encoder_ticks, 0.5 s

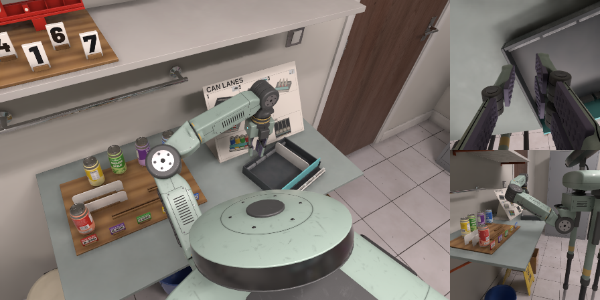R joints 7 116 74 91 63 103 -79, 481 -416 121, 0 0 -100, -43 -90 0, 22. Torso joints 580. Base. Camera 20 252 948, 47 -51 -72, -71 -71 4
2126,3372,2896,3081,2762,3223,1148,22,580,0,0,2048

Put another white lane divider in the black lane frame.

1911,3294,2789,3213,2777,3281,1449,22,581,0,0,2048
